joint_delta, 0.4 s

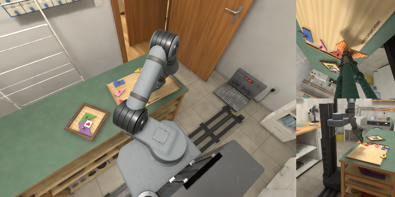R joints -26 89 52 106 22 56 -79, 443 -125 92, 26 46 -85, -43 -73 -53, 17. Torso joints 860. Base. Camera -2 130 840, 45 -30 -84, -56 -83 0

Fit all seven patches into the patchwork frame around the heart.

R414534467564581448517496 B500500500
